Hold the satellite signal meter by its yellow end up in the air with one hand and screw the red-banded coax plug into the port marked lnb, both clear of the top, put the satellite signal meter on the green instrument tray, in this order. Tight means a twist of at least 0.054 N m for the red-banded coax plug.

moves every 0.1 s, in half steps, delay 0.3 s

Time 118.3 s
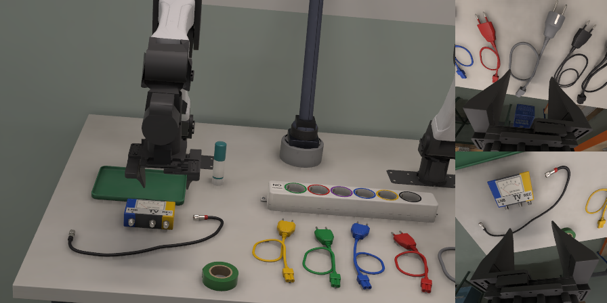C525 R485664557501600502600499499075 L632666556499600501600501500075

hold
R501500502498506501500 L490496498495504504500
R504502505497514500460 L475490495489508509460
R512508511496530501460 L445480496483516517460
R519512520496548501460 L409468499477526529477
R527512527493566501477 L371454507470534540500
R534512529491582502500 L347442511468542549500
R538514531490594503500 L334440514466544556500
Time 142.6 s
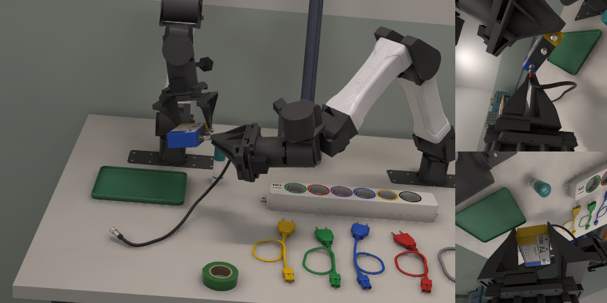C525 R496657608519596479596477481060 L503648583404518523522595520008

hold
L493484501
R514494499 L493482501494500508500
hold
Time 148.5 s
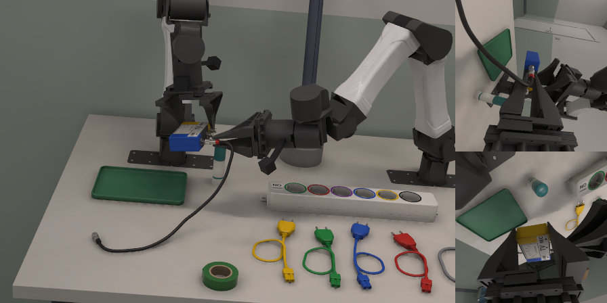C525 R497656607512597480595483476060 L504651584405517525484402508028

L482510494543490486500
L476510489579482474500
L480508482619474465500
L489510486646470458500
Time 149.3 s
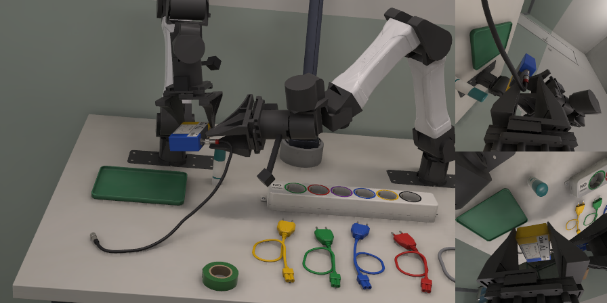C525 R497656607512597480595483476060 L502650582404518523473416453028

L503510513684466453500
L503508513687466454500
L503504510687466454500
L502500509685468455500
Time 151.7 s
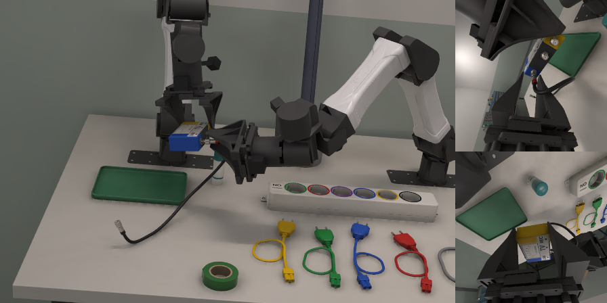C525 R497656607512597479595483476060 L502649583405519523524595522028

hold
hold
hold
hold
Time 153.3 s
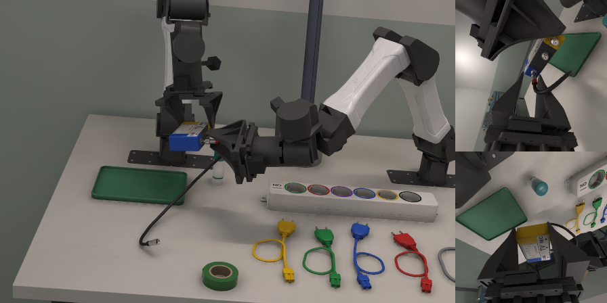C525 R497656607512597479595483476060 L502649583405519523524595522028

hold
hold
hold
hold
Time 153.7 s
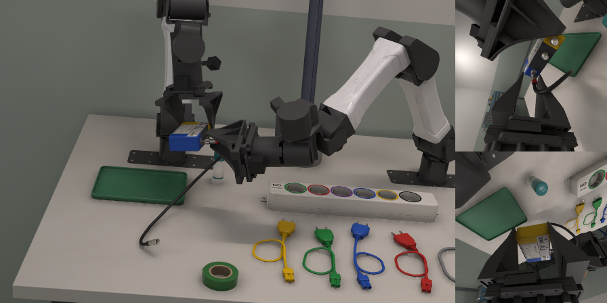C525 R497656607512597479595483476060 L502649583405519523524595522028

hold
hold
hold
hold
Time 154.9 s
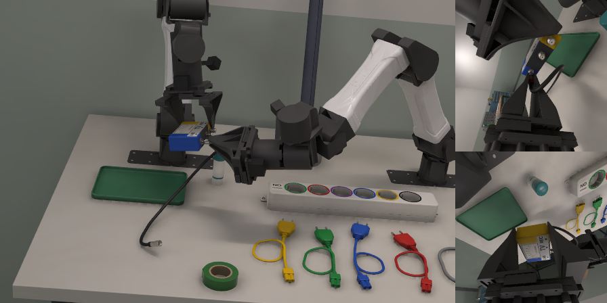C525 R497656607512597479596483476060 L502650584404518523523595522009

L494458505390518530500
L495462504358524538500
L498476507340528541500
L500488510328532542500
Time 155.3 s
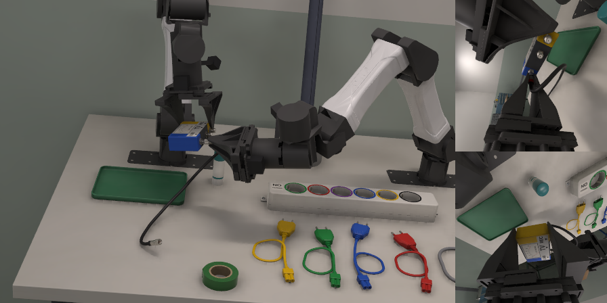C525 R497656607511597480596484475060 L502650584404518523519598504009

L498486507321532546500
L494482502315532548500
L493478501311532550500
L492478499311532550500
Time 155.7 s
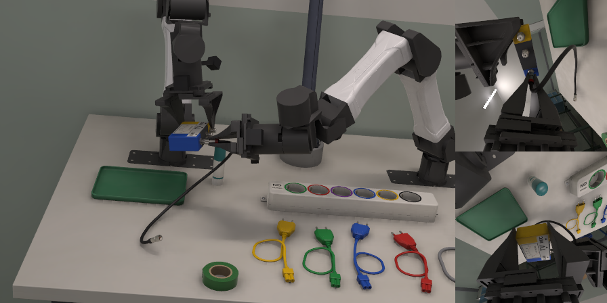C525 R497656607512597479595483475060 L502650585404518523500579438009

L492476499309534550500
L492476499309534550500
L493474498309532550500
L493474498310532549500
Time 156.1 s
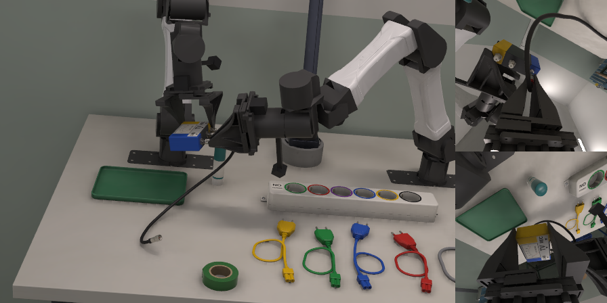C525 R497656607512597480595483475060 L503651585404518523478509403009

L490482498312532548500
L490494498319532544500
L490502498337530540500
L493508498360526531500
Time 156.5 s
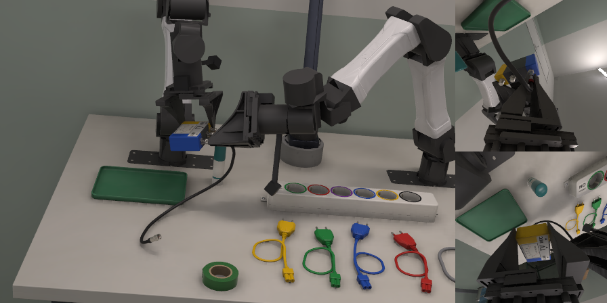C525 R497656607512597480595483475060 L503651584404518523471432432009

L493510498398518524500
hold
hold
hold
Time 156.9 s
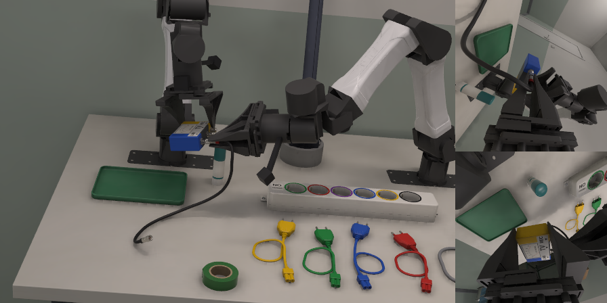C525 R497656607512597480595483475060 L502651584405518524479403492009

hold
hold
hold
L497510500493500501500
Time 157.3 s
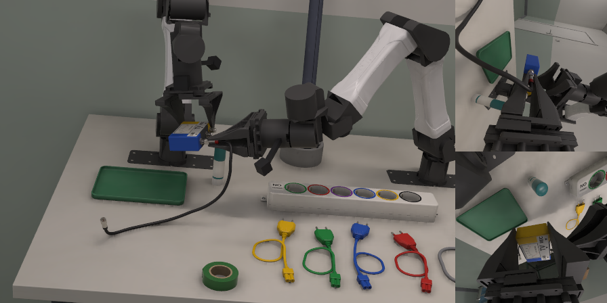C525 R497656607512597480595483475060 L502651584405519524482402506009

L497510500493500501518
hold
hold
hold
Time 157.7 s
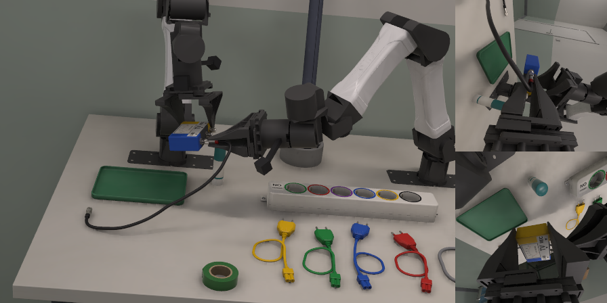C525 R497656607512597480595483475060 L502651584405519524483402507018

L496508501503498500500
L493488501527494496500
L491470502559488490500
L493464498599480482500
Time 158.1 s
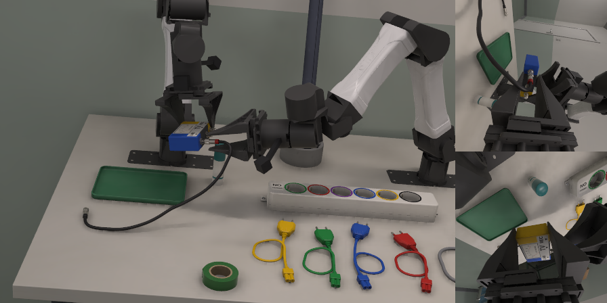C525 R497656607512597480595483475060 L502651584405519524483402509027

L496464495631476473500
L499488496656470463500
L502514499672468455500
L504526505681468450500
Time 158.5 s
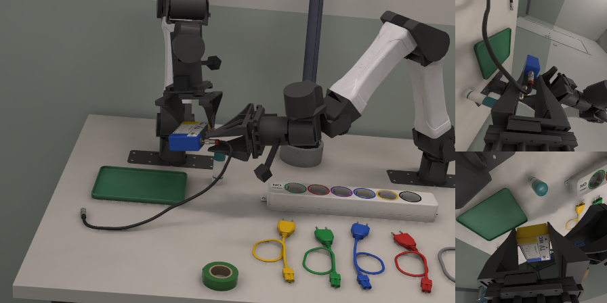C525 R497656607512597480595483475060 L501650583404517523477405477027

L504524505686468449500
L504520507687468451500
L506514511687466451500
L504508512687466451500
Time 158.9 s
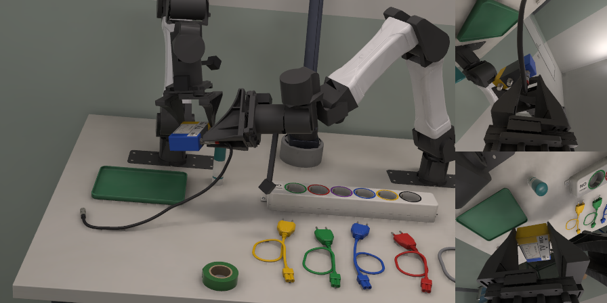C525 R497656607512597480595483475060 L501651582404518523472452417027

L504504512687466451500
L502496509687468454500
L501494507686470456500
L504500507687470454500
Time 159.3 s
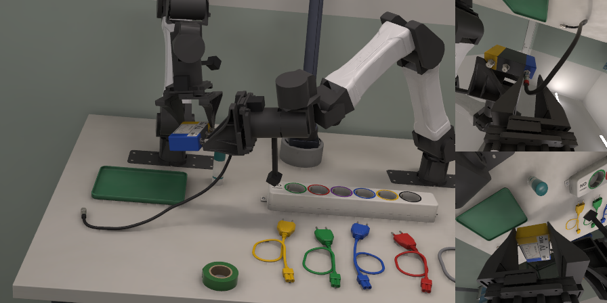C525 R497656607512597479595483475060 L501651582404517522484531406027

L505506509684470453500
L504502505668472459500
L503498503644476465473
L503502503605484474500
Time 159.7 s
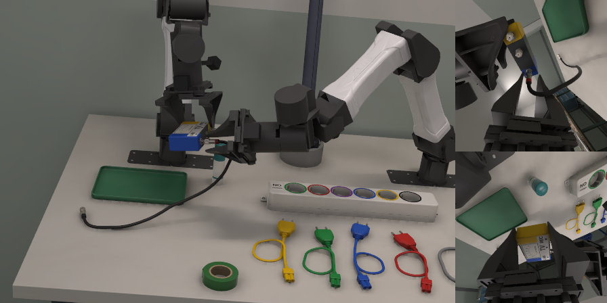C525 R497656607512597479595483475060 L501651583404518522508591458027

L501502502570490484500
L500504500
L500498500517500499500
L497478503478506511500
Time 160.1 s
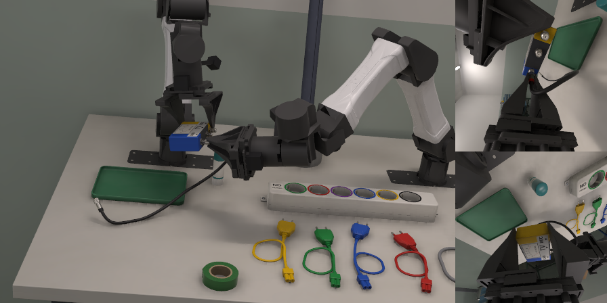C525 R497656607512597480595483476060 L502651583404519523523596513010

L495456507436512523500
L492456509393520533500
L492464509359526540500
L496480511338530542500
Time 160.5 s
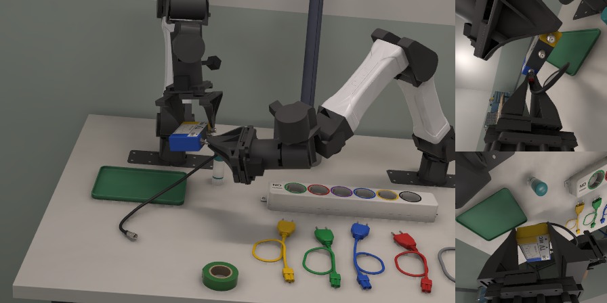C525 R497656607512597480595483476060 L502651584405519523523596514010

L502494512328532542500
L500492510321532546500
L499486506315532548500
L498486504313532549500
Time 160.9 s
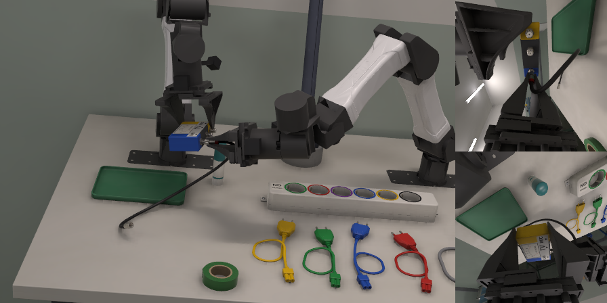C525 R497656607512597479595483475060 L501650584404518523506589454010

L497486500312534548500
L495484497312534548500
L493484495312532548500
L493482495313532549500
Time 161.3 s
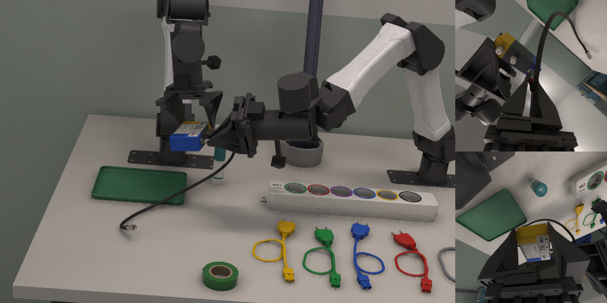C525 R497656607513597480595483476060 L502650585404517523483528406010

L495484494313532549500
L494496492315532545500
L492510491321530543500
L495514491337528537500
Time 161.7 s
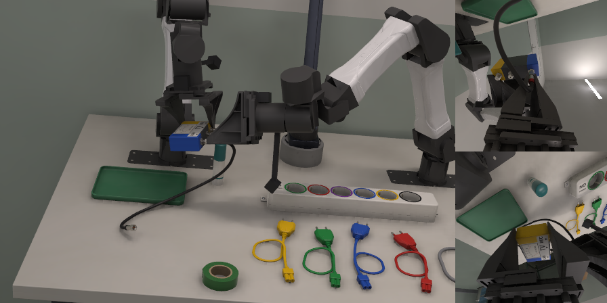C525 R497656607512597480595483475060 L502651585404517524471448420010

L498516491360522531518
L498516491397516522500
hold
hold
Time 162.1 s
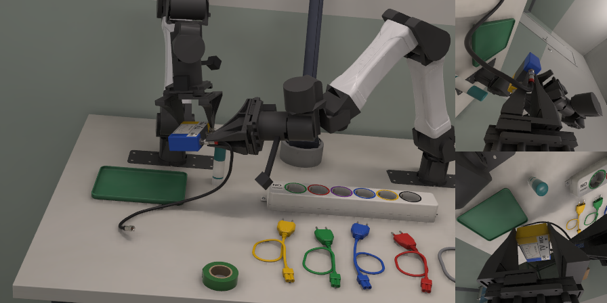C525 R497656607512597480595483475060 L501651585405518524477405480020

L497512497484500503500
L496490498517494496500
L495470497554488490500
L498466494596480481500
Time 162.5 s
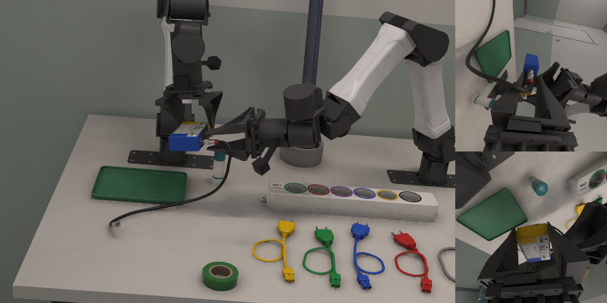C525 R497656607512597480595483475060 L501651584405518524483402506028

L501466492631474471500
L502488493655470462500
L503514495670468455500
L506522501680466451500
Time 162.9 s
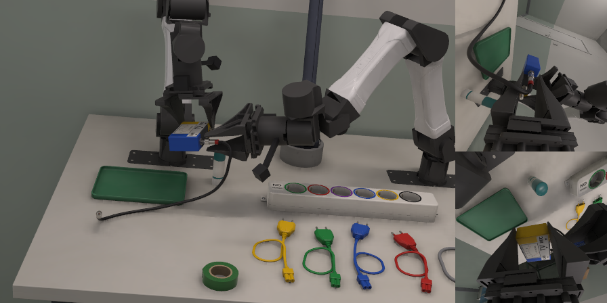C525 R497656607512597480595483475060 L501651583404518524477406477028

L507526502686466449500
L505524506689466450500
L506518511689466450500
L507512512689466450500
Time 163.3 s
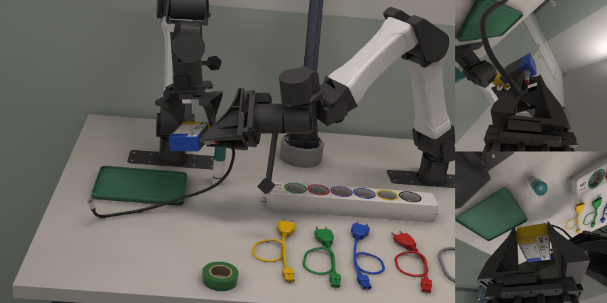C525 R497656607512597479595483475060 L500650582404517523472452417028

L506504511688466452500
L504496507687468454500
L501492507685470458500
L502500509685470455500
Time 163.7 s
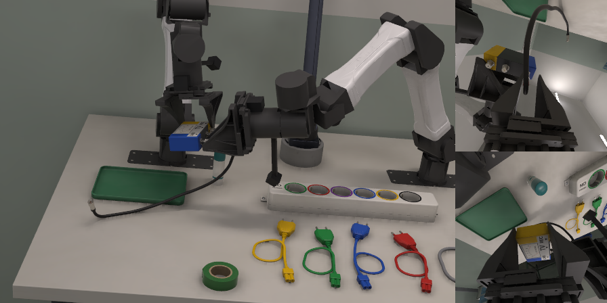C525 R497656607512597479595483475060 L501651582404518522484532406028

L503504510682470455500
L502502506666472457500
L503500503643476463472
L503504500605484474500
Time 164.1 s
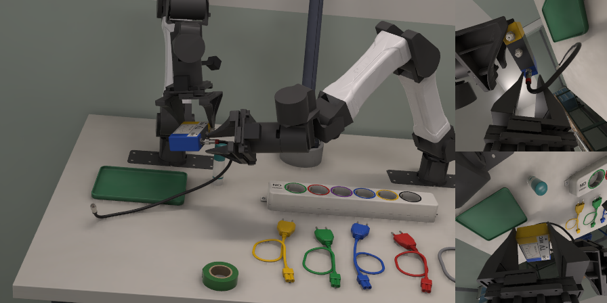C525 R497656607512597479595483475060 L501651583404518522508591459028

L502508499570490484500
hold
L500502500517498499500
L500480503478506511500
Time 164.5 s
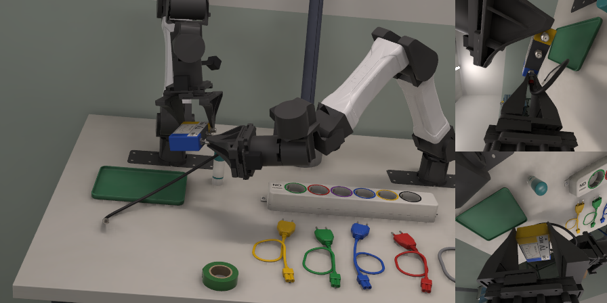C525 R497656607512597479595483475060 L501651583405519523523596513010

L499460506438512522500
L496460508393520533500
L495466509359526540500
L499480508338530542500
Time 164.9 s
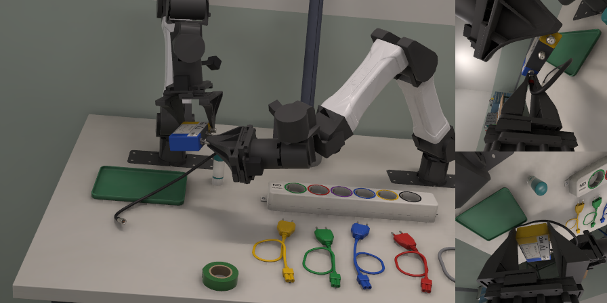C525 R497656607512597479595483475060 L501650584405519523522596514010

L503494510328532542500
L501492507321532546500
L498488504317532548500
L498486501313532549500
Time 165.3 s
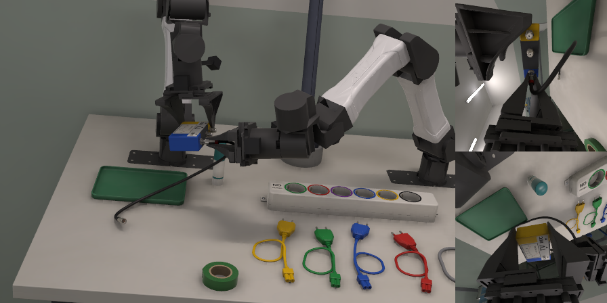C525 R497656607512597479595483475060 L501650584404518523506588454010

L497486500310534549500
L496484498310534549500
L495482497312532548500
L496480495315532548500
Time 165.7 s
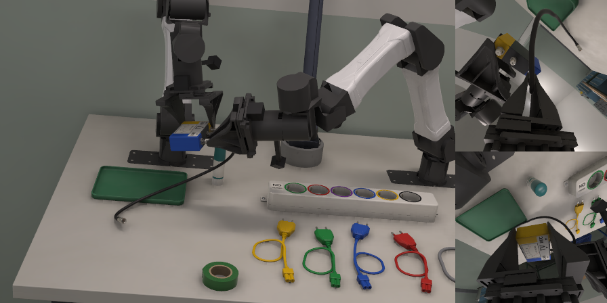C525 R497656607513597480595482476060 L502650585404517523483528406010

L495482494315532548500
L493496495316532544500
L492510494320532541500
L495514494337528537500
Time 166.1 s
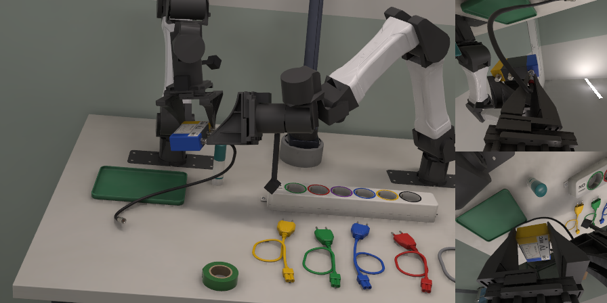C525 R497656607513597480595482476060 L502651585404517524471448420010

L496516493362524530500
L498516494400516522500
hold
hold
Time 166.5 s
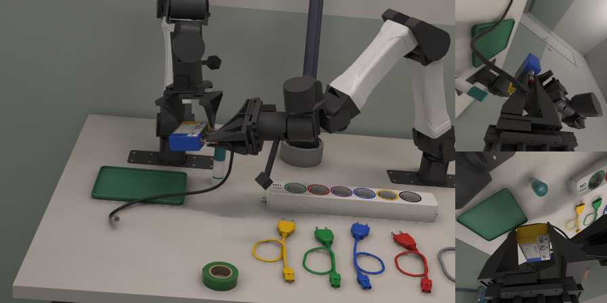C525 R497656607512597480595483475060 L501651584405518524477405481010

hold
hold
hold
hold
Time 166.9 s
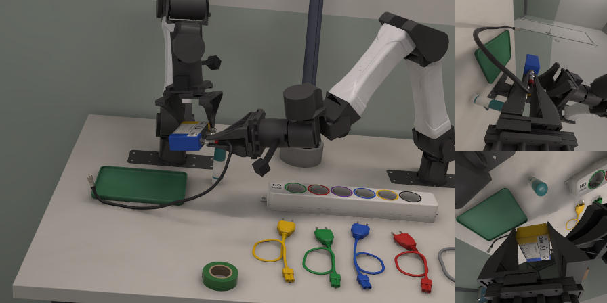C525 R497656607512597480595483475060 L501651584405518524483402506010

hold
L497516497494500499518
hold
hold
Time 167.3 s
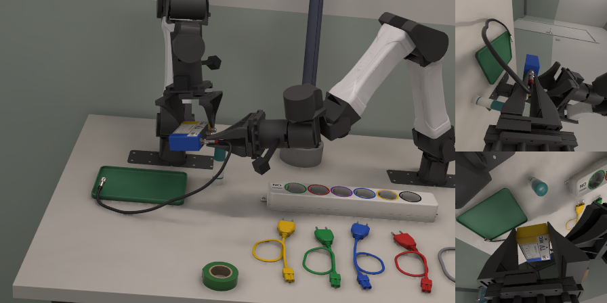C525 R497656607512597480595483475060 L501651584405518524483402507010

hold
L497512497506498498500
L497490497531492493500
L495470497564486489500
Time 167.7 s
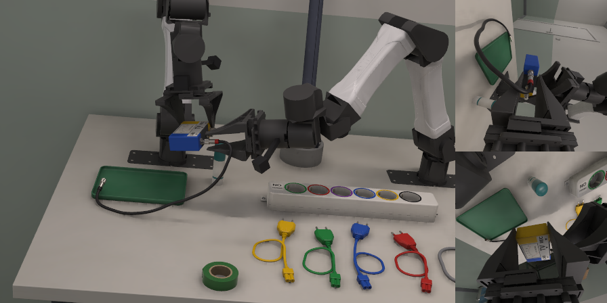C525 R497656607512597480595483475060 L501651584405518524484402509028

L498466494603480478500
L499466493634474471500
L502488496657470462500
L506514501672468455500
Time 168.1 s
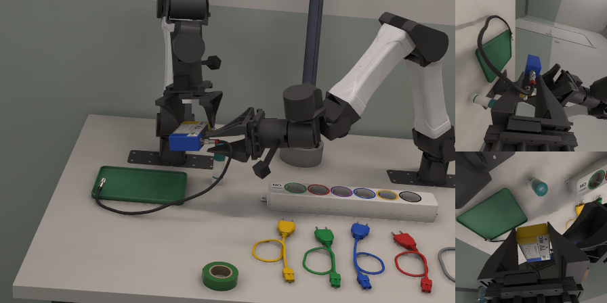C525 R497656607512597480595483475060 L501652584405518524479403489028

L508524504681468450500
L511526504687466448500
L508524506690466448500
L508518509690466448500
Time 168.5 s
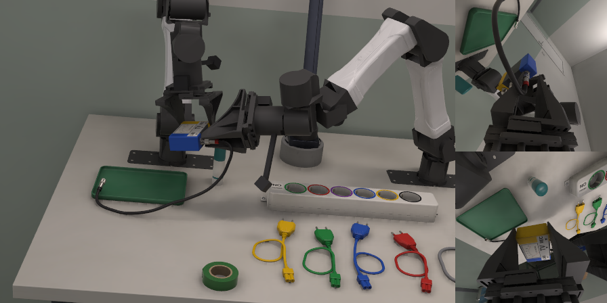C525 R497656607512597480595483476060 L500650582404517523472436429028

L507512512689468450500
L506506513688468452500
L503496510687468454500
L500492510685470455500
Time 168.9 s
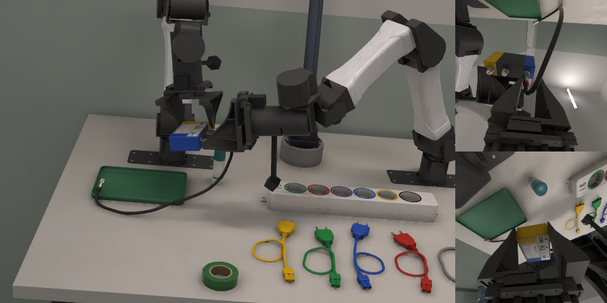C525 R497656607512597479595483476060 L501651582404518522480514403028

L500496510685470455500
L502502509682470455500
L504500505665472458500
L501498502640476466472
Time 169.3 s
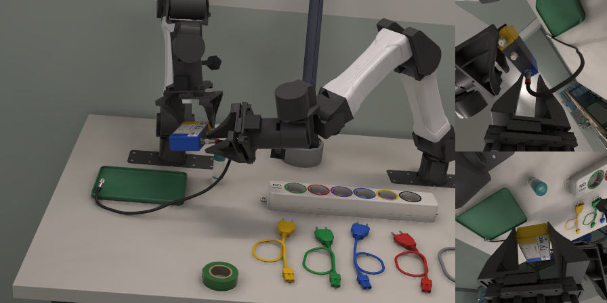C525 R497656607512597479595483476060 L501651583404518522502582443028

L503500500601484475500
hold
L500504497538496492500
L500498500513500500500
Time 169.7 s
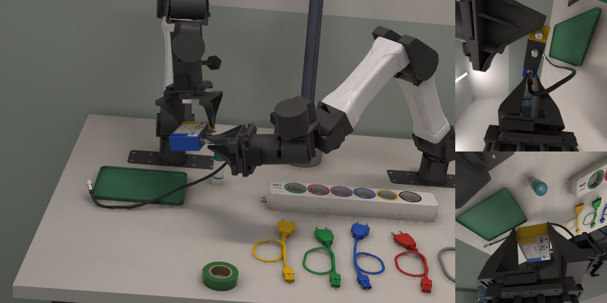C525 R497656607512597480595483476060 L502651584404519522521598507010

L498474501475506513500
L498456504434514523500
L495458507390520533500
L495466509357526539500
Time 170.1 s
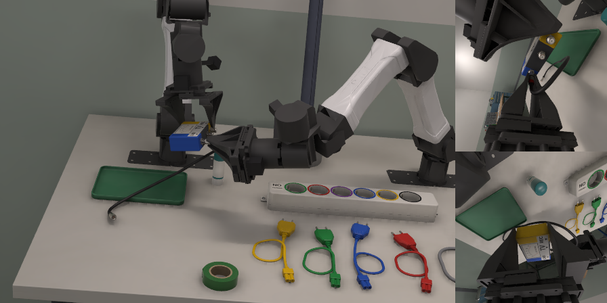C525 R497656607512597479595483476060 L502650583405519523524595519010

L499480511338530542500
L503492513326532543500
L502490509321534546500
L500486503316534550500
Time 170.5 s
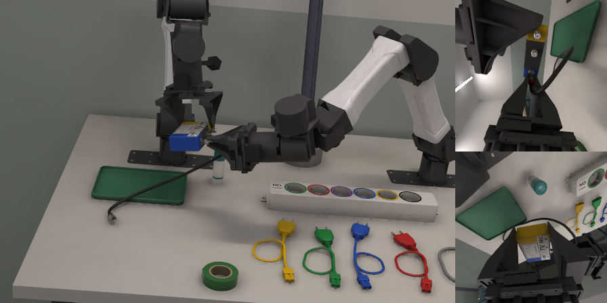C525 R497656607512597479595483476060 L502650584404519523511595470010

L498486501313534549500
L497486500311534550500
L496486498310534549500
L497484497310532549500
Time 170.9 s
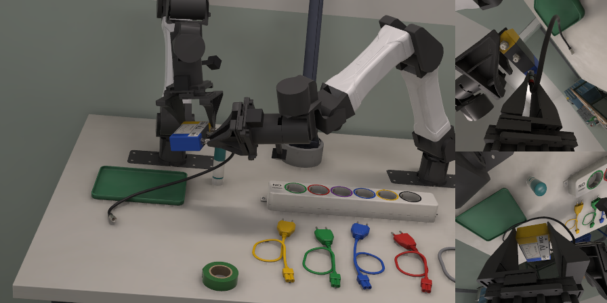C525 R498656607513597479595482476060 L502650585404518523488546412010

L496482495312532548500
L496484495315532548500
L494500492316532544500
L494516492324532540500
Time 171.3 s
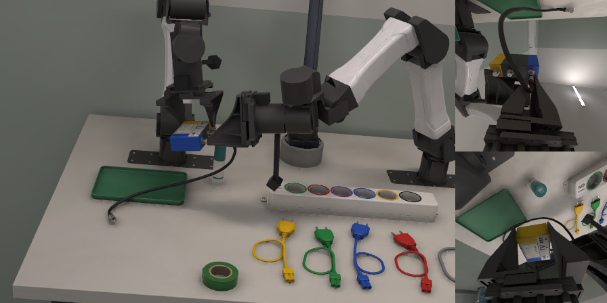C525 R498656607513597480595482476060 L502651585404517523472464411010

L496518493341528536500
L499518493366522529518
L499518493404516522500
hold
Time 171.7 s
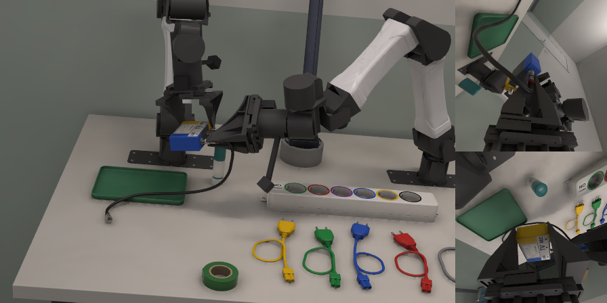C525 R497656607513597480595483476060 L502651585405517524475409467010

L499516496464504506500
L497510497486500501500
L497486497520492496500
L497468497558486489500
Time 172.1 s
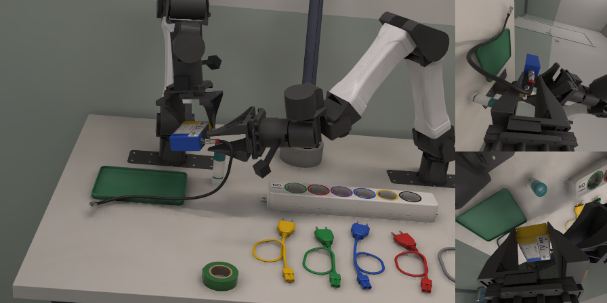C525 R497656607513597480595483476060 L502651584405518524483402505028

L501464494600480480500
L501466492634474471500
L501486494655470462500
L500510500670468455500
